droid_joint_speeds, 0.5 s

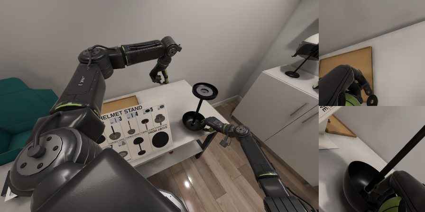R joints 47 5 -50 46 92 -47 -72, 571 69 49, 9 35 -93, 25 90 37, 0, tips 14 37 124, 23 50 124, 6 52 126, -10 43 56, -22 41 51. L joints 97 50 -95 78 77 -100 113, 540 371 272, -5 -31 -95, -4 -95 31, 10, tips 18 -29 107, 18 -63 108, 6 -45 65, -10 -41 58, -22 -41 52. Torso joints 464. Base. Head 37 46. Camera 89 51 673, 55 41 -73, 60 -80 0

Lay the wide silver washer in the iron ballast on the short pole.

[0.00, 0.00, 0.00, 0.00, 0.00, 0.00, 0.00, 0.99, 0.000, 0.000, 0.000, 0.000, 0.000, 0.000, 0.000, 0.000, 0.000, 0.000, 0.000, 0.000, 0.000, 0.000, 0.000, 0.14, -0.35, 0.00, 0.13, -0.14, 0.08, -0.17, 1.00, 0.000, 0.000, 0.000, 0.000, 0.000, 0.000, 0.000, 0.000, 0.000, 0.000, 0.000, 0.000, 0.000, 0.000, 0.000, 0.001, 0.000, 0.000, 0.000, 0.00, 0.00]
